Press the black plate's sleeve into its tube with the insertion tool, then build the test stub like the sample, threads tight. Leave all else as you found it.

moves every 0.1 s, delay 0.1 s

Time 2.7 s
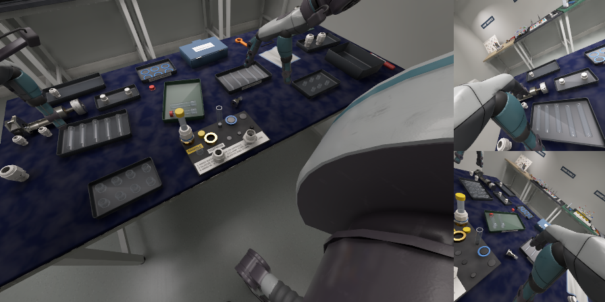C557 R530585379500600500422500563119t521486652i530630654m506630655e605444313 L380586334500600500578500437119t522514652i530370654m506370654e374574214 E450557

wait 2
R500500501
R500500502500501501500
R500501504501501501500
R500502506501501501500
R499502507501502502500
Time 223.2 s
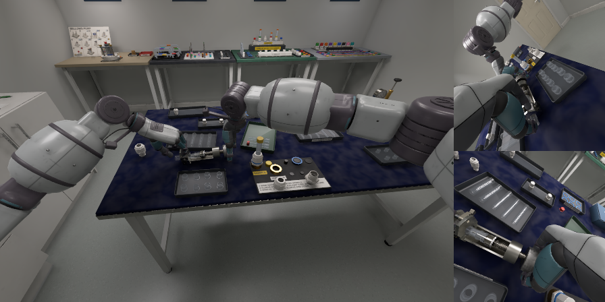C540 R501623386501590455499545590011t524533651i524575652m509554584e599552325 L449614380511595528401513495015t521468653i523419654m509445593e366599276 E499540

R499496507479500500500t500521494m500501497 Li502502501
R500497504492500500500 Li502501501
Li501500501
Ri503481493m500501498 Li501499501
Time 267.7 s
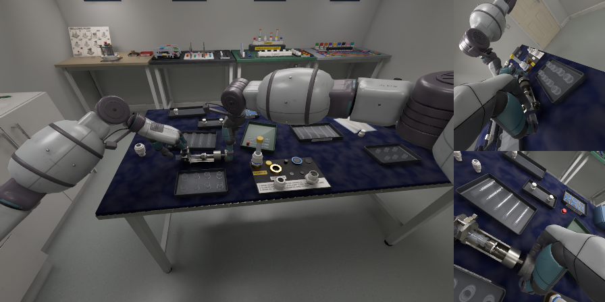C540 R501621387502591458496542591035t522519653i521595654m508554591e598541325 L450615380511595528401513495017t521468653i523416654m509445593e366599276 E499540

R500507500
Rt500501500i500499500m500500501
R500507501498500500500t500505500i500496500
hold
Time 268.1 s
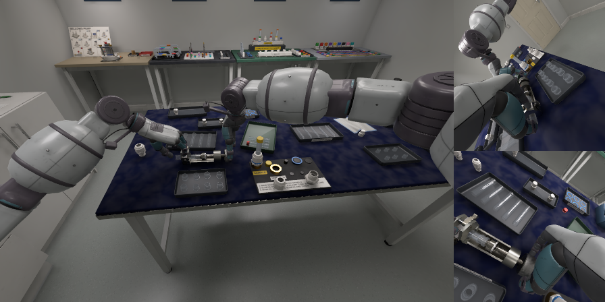C540 R501621387502590456496544590034t522520653i521595654m509554593e598541326 L449615380511595528401513495017t521468653i523416654m509445593e366599276 E499540

R500506500500500499500t500499500i501496500
R500505499503500499500t500508499i501492499m500500499
R500504498513500500500t501520497i502482497m500500496e514491494
R501502496524500500500t502530493i504472493e524489489 Li502504501
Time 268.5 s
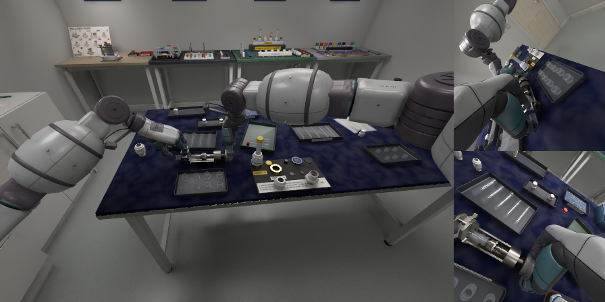C540 R501622387502592460496540592031t521521653i522591654m509554592e598541325 L449615380511595528401513495017t521468653i523416654m509445593e366599276 E499540

R501502494530500501500i504474494m500500496
R501503494532500501500t502531493i504472493m500500496
R500504494532500501500t502530493i504473493m500500496
R500506494532500501500t502528494i504474494m500500496e514518493
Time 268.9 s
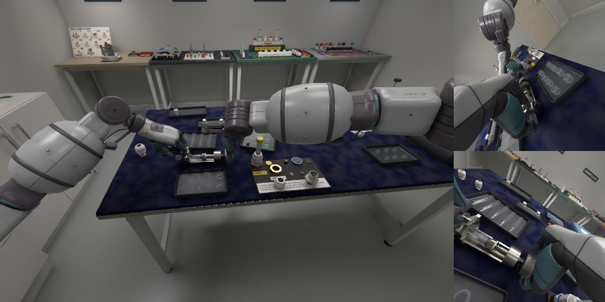C540 R501622386501600503496497600029t522523653i522591654m509554587e608540321 L449615380511595528401513495017t521468653i522415655m509445593e366599276 E499540

R500506494532500501500t502526495i504476495m500500496e509523495
R500507495530500501500t502525495i503477495m500500496e506528496 Li502504500
R499506498519500501500t501523495i502478495m500500496e502520498
R499506500508500501500t501521496i502479496m500501497e499508500 Li502504499
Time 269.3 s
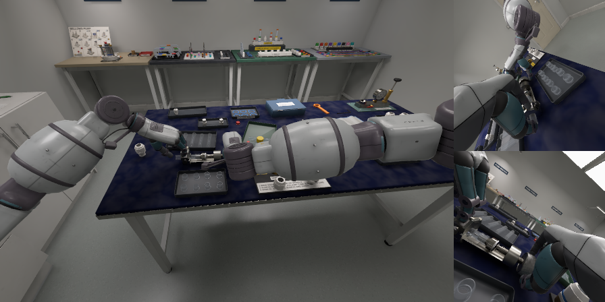C540 R501621385498589545496455589029t522524653i522592655m509554581e612548319 L449614380511595528401513495017t521468653i523416655m509445593e365599276 E499540

Rt501520497i503480496e500503500
Ri503480496m500501499
Rt501515498i502484497
R500506503503500500500t500506499i500494499
R500506502504500500500t500499500i499500500
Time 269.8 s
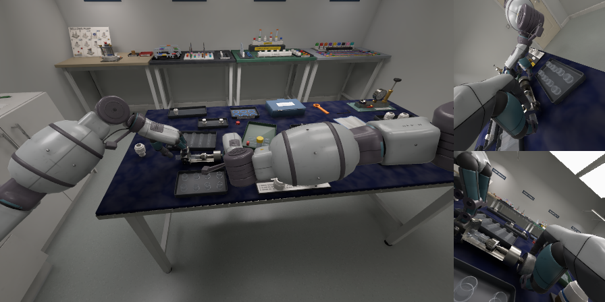C540 R501621385498588547497453588030t521524653i522592655m509555579e612550319 L449615380511595528401513495017t521468653i523416654m509445593e365599276 E499540

R500507502502500500500i500501500
R500507504498500500500t500499500 Li502504501
R500507507487500499500t500498500i500500499
R500506509475500499500t500496500i500502500e499478502
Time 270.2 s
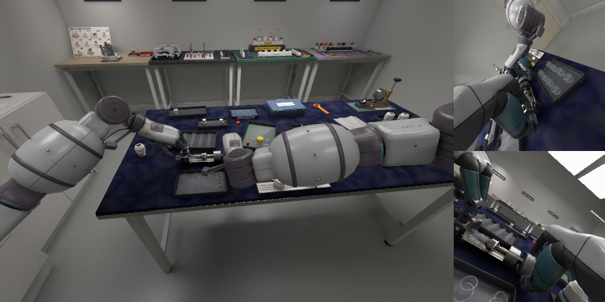C540 R501621385498588548497452588031t522523653i522594655m509555579e612550319 L449615380511595528401513495017t521468653i523415654m509445593e365599276 E499540

R500505509469500499500t499495500i500502500e495470504
R499502509468500500500t499495500e489474506
R498500508467500500500t500499500m500499505e486480507
R498500509467500500500m500500507 Li502504500
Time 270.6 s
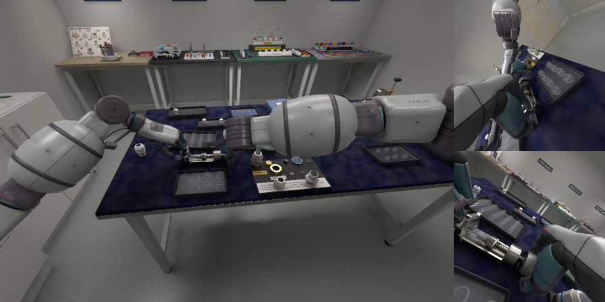C540 R502623386500600508496492600037t521519653i522596655m509555579e609540320 L449614380511595528401513495017t521468653i523416655m509445593e365599276 E499540

R499503509468500499500m500500507
R499504508470500499500t500501501m500500507
R498503505481500500500m500499506
R499506501492499500500m500499505
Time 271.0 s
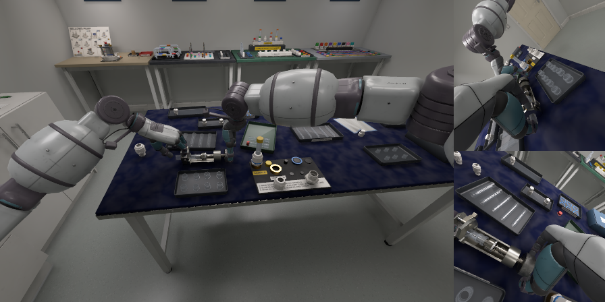C540 R501622387502593462496538593036t522519653i521596655m509555587e599538325 L449615380511595528401513495017t521468653i523416655m509445593e365599276 E499540

hold
R500507500m500500501
Rt500501500i500499500m500501501
R499507500498501500500t500505500i500496500 Li502503499
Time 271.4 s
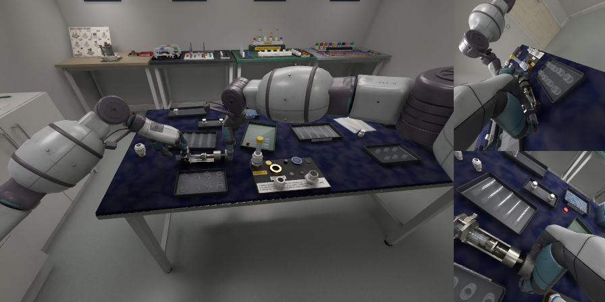C540 R501621387502590457495543590035t522519654i522595654m509554592e598539326 L449615380511595528401513495017t521468653i523416655m509445593e365599276 E499540

Ri500496500
R500506500500500499500t500505500i500501501
R500505500503500499500t500509498i501492499m500500499
R501504498513500500500t501520496i502481496m500499496e514492494
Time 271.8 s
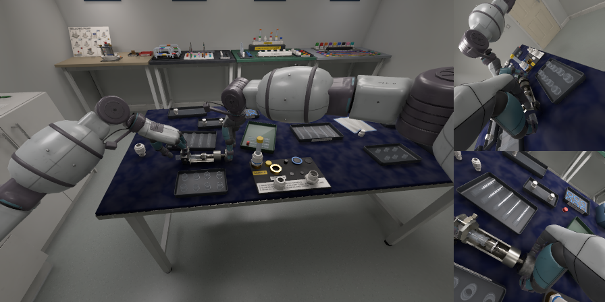C540 R501622387501590456496544590032t521522654i522593655m509555593e598539326 L449615380511595528401513495017t521468653i523415654m509445593e365599276 E499540

R501503496524500500500t502529493i504471493 Li502504501
R501503494530500500500m500500496
R501504494532500501500t502530493i504472493m500500496 Li502505501
R501505494532500501500i504473493m500500496e518510491
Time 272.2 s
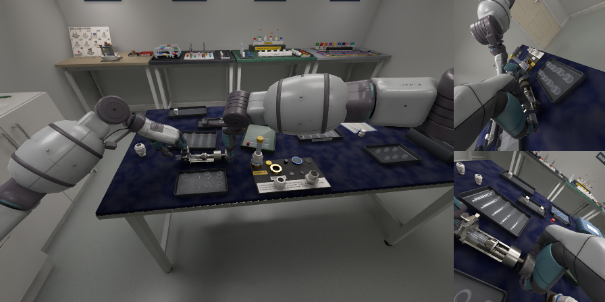C540 R501621386501600491496509600029t522523653i522591654m509554588e605536322 L449615380511595528401513495018t521468653i522415655m509445593e366599276 E499540

R500506494532500501500t502528494i504475494m500500496e515517493
R500507494532500501500t502527494i504476494m500500496e508525496
R500507495530499501500t501526495i503477495m500500496e505528497
R499506497519499501500t501524495i503478495m500500496e502520498
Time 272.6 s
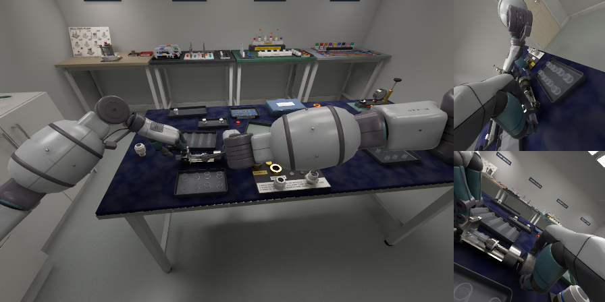C540 R502621385499593538496462593029t522523653i522591654m509554583e611543319 L449614380511595528401513495017t521468653i523415655m509445593e366599276 E499540

R499506500507500501500m500501497e501510499
Rt501522496i503478496e500504500
Ri503479496m500501499
R500507503502500500500t501517497i502483497
R500506502503500500500t501506499i501493499
